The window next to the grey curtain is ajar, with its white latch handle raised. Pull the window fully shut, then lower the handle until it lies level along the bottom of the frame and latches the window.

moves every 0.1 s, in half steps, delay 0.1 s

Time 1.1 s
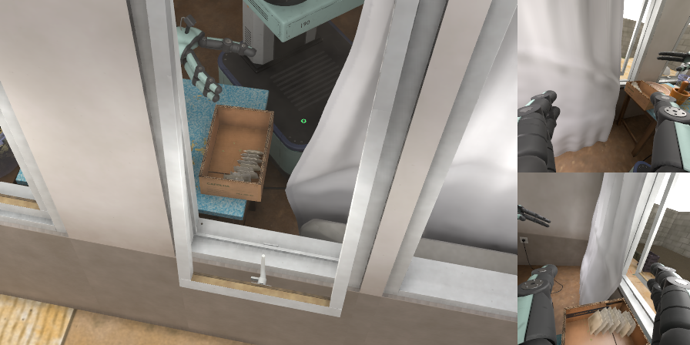C556 R489835550586519452454486412152t500408677i515590678m485590678e453736598 L623838587448526419415481548152t500592677i515409678m485409678e665733665

hold
R501498492502502505500t500504500i500497500m500497500
R504496478508502512500t500507500i500493500m500493500
R508492460512504519500t500510500i500490500m500490500
R511492447516506525500t500510500i500490500m500490500
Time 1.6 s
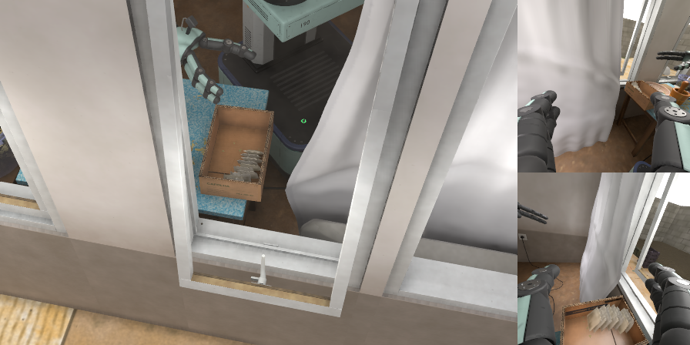C556 R490834547584526452454487412149t500414677i515585679m485585679e455734598 L623838587448526419415481548152t500592677i515409678m485409678e665733665

R511492440519506528500t500509500i500490500m500490500
R512494438519506530500t500507499i500490499m500490499
R513496437515506529500t500506499i500490499m500490499
R512500432513506528500t500506500i500490500m500490500
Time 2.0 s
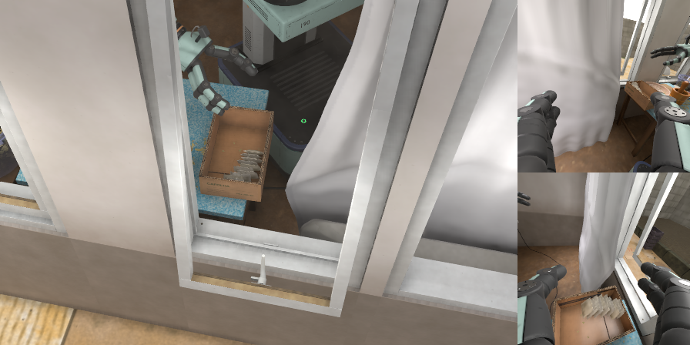C556 R492834534575548454453489413124t500425677i515571678m485571678e467725601 L623838587448526419415481548152t500592677i515409678m485409678e665733665

R514506428513506528500t500507500i500490500m500490500
R514510422511506528500t500508500i500489500m500489500
R516516416509504527500t500508500i500488500m500488500
R516524410509504527500t500508500i500488500m500488500
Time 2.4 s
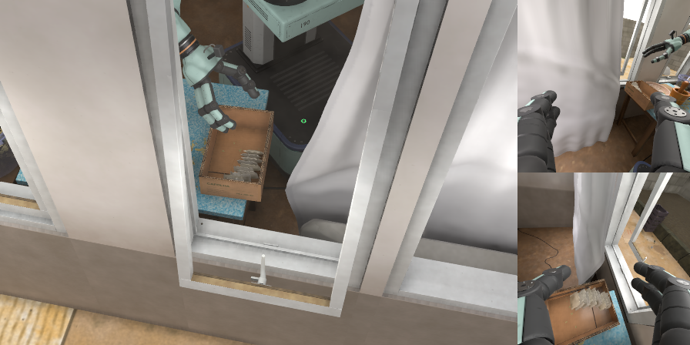C556 R494836518562565457452488413103t500433677i515559678m485559678e473722601 L623838587448526419415481548152t500592677i515409678m485409678e665733665

R515534403507506526500t500508500i500488500m500488500
R513542400503508527500t500509500i500488500m500488500
R511550402503510527500t500509500i500488500m500488500
R508554403504512525500t500509500i500488500m500488500
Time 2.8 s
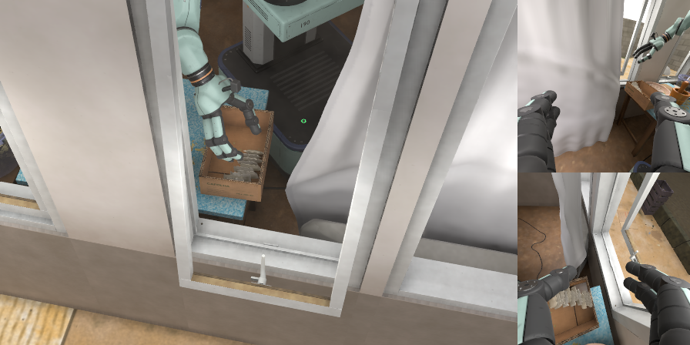C556 R497844498547577458452483414079t500443677i515545678m485545678e475726591 L623838587448526419415481548152t500592677i515409678m485409678e665733665

R508558405502516524500t500509500i500488500m500488500
R509564407501520522500t500510500i500488500m500488500
R512568411498526516500t500511500i500495500m500495500
R517574414496530511500t500512500i500495500m500495500
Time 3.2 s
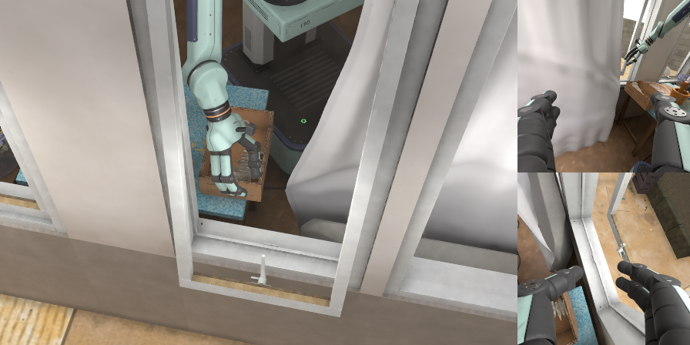C556 R498856477530584455445476420054t500455677i515531678m485531678e481735575 L623838587448526419415481548152t500592677i515409678m485409678e665733665

R519572426495530507500t500512500i500497500m500497500
R520566439495528502500t500512500i500497500m500497500
R519552456494522500500t500503499i500496499m500496499
R516542470494516498500t500510497i500490498m500490498
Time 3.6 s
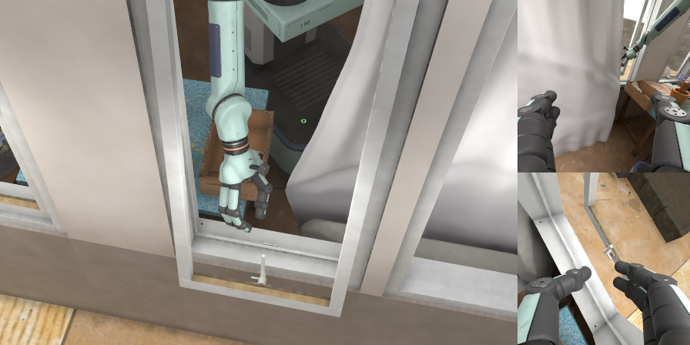C556 R502869462517583447430472434036t500469677i515527678m485527678e490746561 L624838587448526419415481548152t500592677i515409678m485409678e665733665

R509526482496512499500t500502500i500499500m500499500
R503512492t500505500i500498500m500498500
Rt500499501i500505501m500505501
Rt500499501
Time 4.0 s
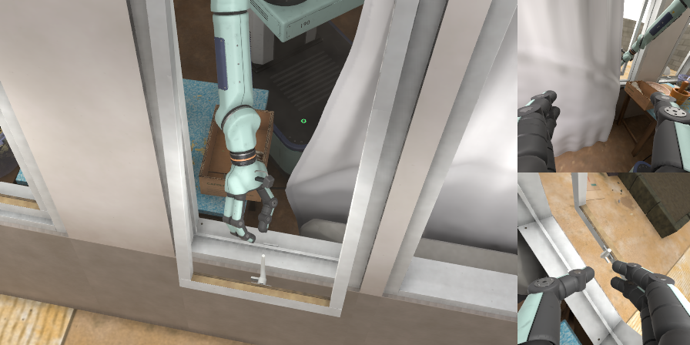C556 R504874458514582445426471439027t500473676i515523677m485523677e491751557 L624838587448526419415481548152t500592677i515409678m485409678e665733665

hold
R505504493
R509512482
R516522470
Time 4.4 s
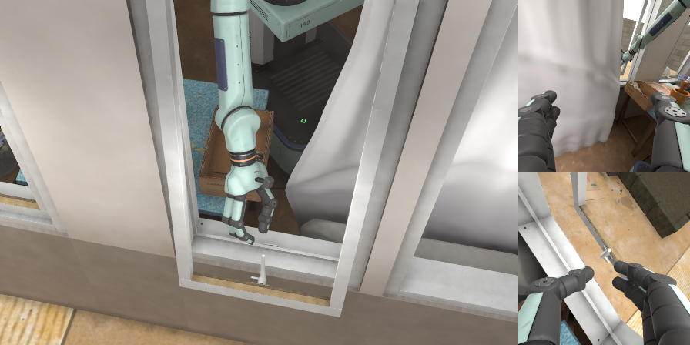C556 R504874457514582445426472439032t500472677i515526678m485526678e491752557 L623838587448526419415481548152t500592677i515409678m485409678e665733665

R520526458
R522532457498502499500
R525536462
R522538476
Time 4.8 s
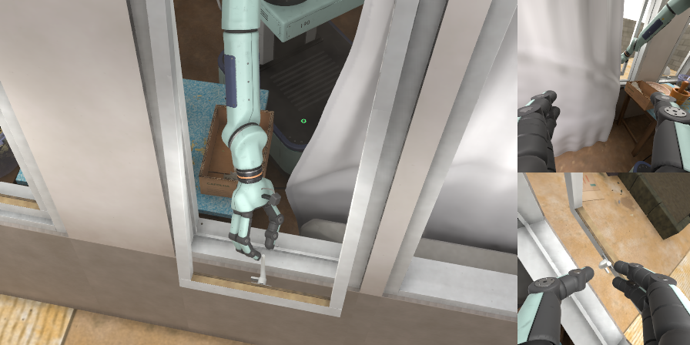C556 R508881449514582444425472440032t500472677i515526678m485526678e497759551 L624838587448526419415481548152t500592677i515409678m485409678e665733665

R520534486
R515528495
R510520497
R507512498
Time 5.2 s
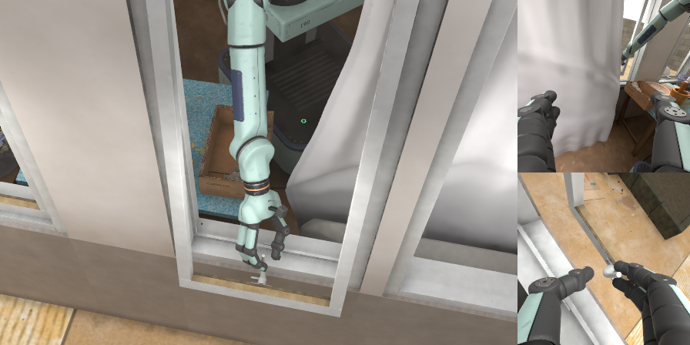C556 R512888446514582444425472440032t500472677i515526678m485526678e499766547 L623838587448526419415481548152t500592677i515409678m485409678e665733665

hold
hold
R499500502
R502500511
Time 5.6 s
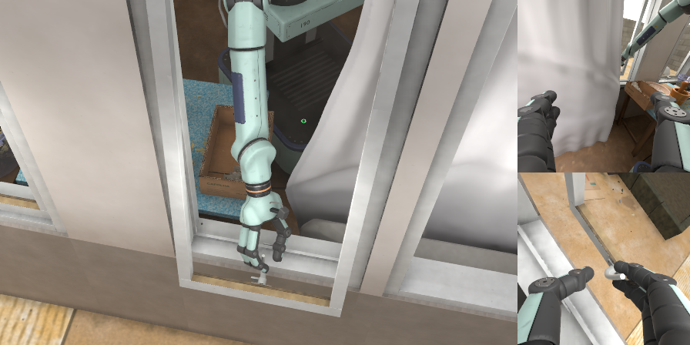C556 R513889446514582444425471440032t500472677i515526678m485527678e499767546 L623838587448526419415481548152t500592677i515409678m485409678e665733665

R504500525
R507500543
R511500557
R510502572502502501500i500489497
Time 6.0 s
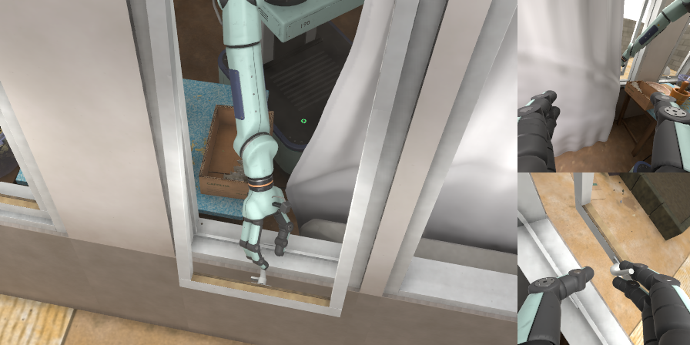C556 R515889451514581444426471440039t500472677i515540681m485527678e496765548 L624838587448526419415481548152t500592677i515409678m485409678e666733665

R509498580i500479495
R508498582i500475494
R507498579i500473493
R506498575i500471492
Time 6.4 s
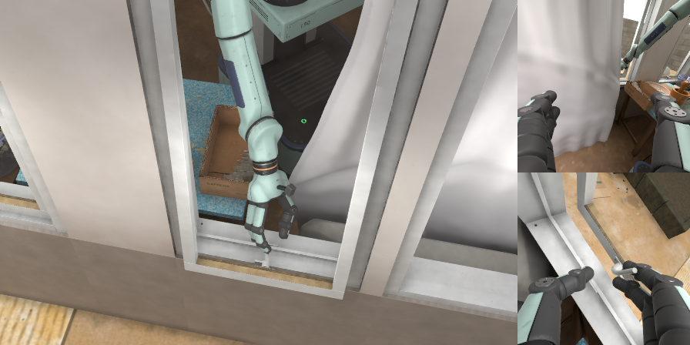C556 R517889464514582445426471439040t500472677i515542681m485527678e488761552 L623838587448526419415480548152t500592677i515409678m485409678e665733665

R507500567i500470491
R506500558i500470490
R507500550i500470489
R507500545i500470488
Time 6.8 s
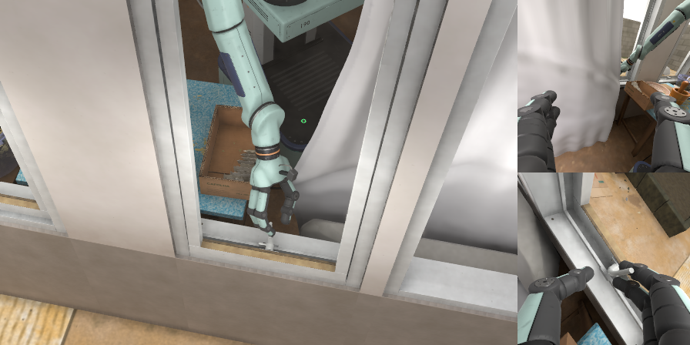C556 R518889473514582444426471439036t500472677i515534680m485527678e481759555 L623838587448526419415481549152t500592677i515409678m485409678e665733665

R506502541i500470488
R505502538i500470488
R505500534i500470488
R505502532i500469488
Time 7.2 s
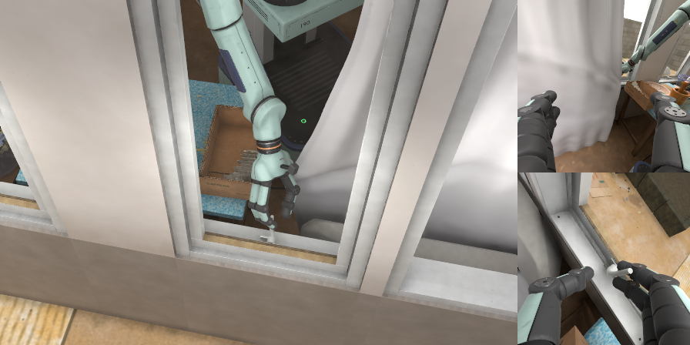C556 R519889477513582444426471439035t500472677i515532679m485527678e479758556 L623838587448527419415481548152t500592677i515409678m485409678e666733665

Ri500467487
Ri500466486
Ri500464485
R503502527501506498500i500463485
R502500511501518492500i500462484
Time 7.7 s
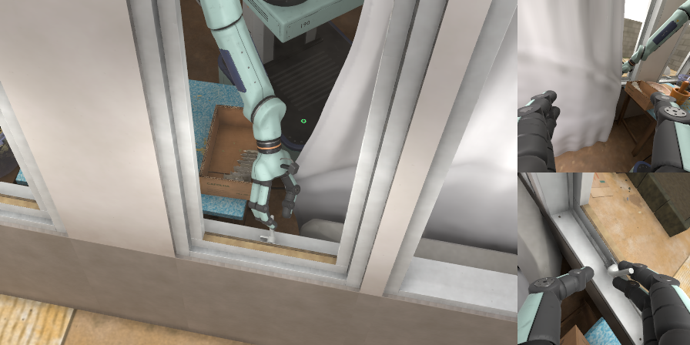C556 R519889477514582444426471439036t500472677i515533679m485527678e479758557 L624838587448527419415481548152t500592677i515409678m485409678e666733665

R500500496501532485500i500461483
R495500492500538483500
R491498495499538485500
R489496500499538485500i500477488
